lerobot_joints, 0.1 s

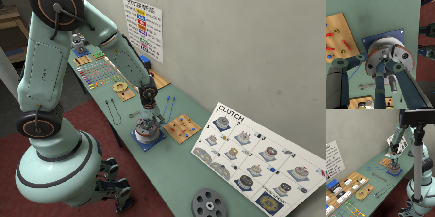R joints 18 21 128 6 26 -161, 344 -114 103, -1 1 -100, -73 68 1, 18, tips 0 -40 146, 5 0 147, -5 0 148. Torso joints 289. Base. Camera 109 -535 736, 41 55 -73, 79 -61 -2
{"j1.pos": 18.0, "j2.pos": 20.6, "j3.pos": 127.9, "j4.pos": 6.4, "j5.pos": 25.7, "j6.pos": -160.9, "grip.pos": 12, "thumb_x.pos": 0.0, "thumb_y.pos": -39.9, "thumb_z.pos": 146.3, "index_x.pos": 5.0, "index_y.pos": 0.0, "index_z.pos": 147.4, "middle_x.pos": -5.3, "middle_y.pos": 0.1, "middle_z.pos": 147.6, "t1.pos": 289.4, "forward.pos": 0.0, "left.pos": 0.0, "turn_left.pos": 0.0}

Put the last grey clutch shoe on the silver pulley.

{"j1.pos": 17.9, "j2.pos": 20.7, "j3.pos": 128.1, "j4.pos": 6.4, "j5.pos": 25.3, "j6.pos": -160.9, "grip.pos": 17, "thumb_x.pos": 0.0, "thumb_y.pos": -50.4, "thumb_z.pos": 146.8, "index_x.pos": 7.0, "index_y.pos": 4.0, "index_z.pos": 147.4, "middle_x.pos": -7.3, "middle_y.pos": 4.1, "middle_z.pos": 147.6, "t1.pos": 289.4, "forward.pos": -0.1, "left.pos": 0.0, "turn_left.pos": 0.0}
